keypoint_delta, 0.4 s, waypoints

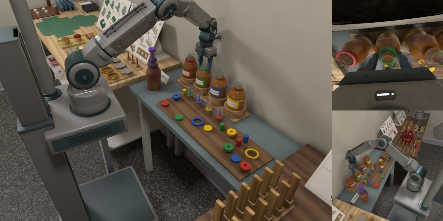R 191 659 1220, 1 100 1, 56 0 -83, 56. Base. Camera 816, -1 61 79, 100 2 0

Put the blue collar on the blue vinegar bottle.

R500492501493500508507500488 B500500500
